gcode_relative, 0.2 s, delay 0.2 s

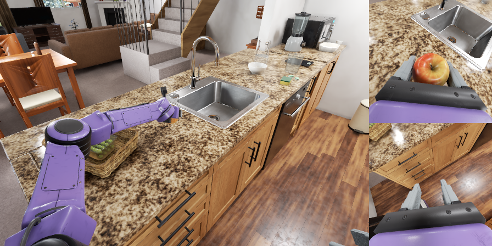R 455 -38 1115, 29 65 -71, 91 -41 0, 51. L 654 659 1017, 67 47 -58, 58 -82 0, 74. Camera 114 62 1511, 60 57 -56, 69 -72 0

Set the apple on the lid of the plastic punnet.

T2 G91 G1 X-23.5 Y11.7 Z4.7 A0.0 B0.0 C1.3 S65.6
